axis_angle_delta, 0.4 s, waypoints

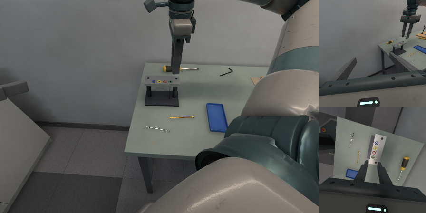R 422 -398 978, 0 0 -100, 79 -62 0, 36. L 552 46 1075, 43 -83 -37, -89 -45 -1, 128. Camera 113 -52 1284, 50 -44 -75, -66 -75 0

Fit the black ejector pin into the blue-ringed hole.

right position: 0.4 0.6 -2.0; gripper: 1.3
left position: 0.0 0.0 0.0; rotation: -0.55 -0.83 -0.11 0.1
